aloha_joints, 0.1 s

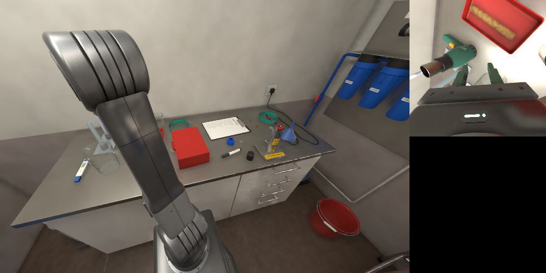R joints -28 23 87 -1 44 -95, 570 197 180, 39 19 -90, -74 -51 -43, 46. Torso joints 459. Base. Camera -87 -23 610, 74 -22 -64, -28 -96 0
[-0.492, 0.409, 1.520, -0.019, 0.763, -1.658, 0.42, 0.459, 0.000, 0.000, 0.000]

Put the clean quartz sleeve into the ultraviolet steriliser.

[-0.524, 0.407, 1.468, 0.000, 0.757, -1.393, 0.42, 0.459, 0.000, 0.000, 0.000]
